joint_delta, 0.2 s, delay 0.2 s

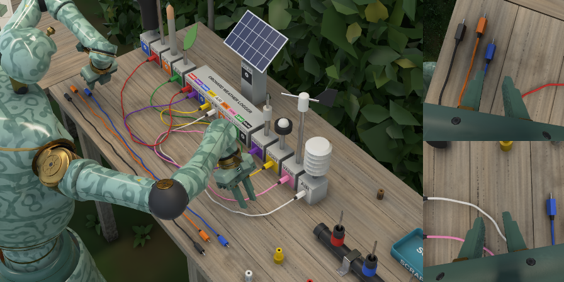R joints 134 66 -127 106 -142 111 -99, 505 -475 918, 9 -46 -88, -98 -19 0, 27. L joints 125 35 -113 124 -126 124 -46, 415 226 918, -3 46 -89, 100 6 0, 27. Torso joints 219. Base. Camera -197 -1362 2279, 39 59 -71, 81 -58 -3

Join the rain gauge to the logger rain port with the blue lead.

R503505498496498512508500 L498512500505506509519500
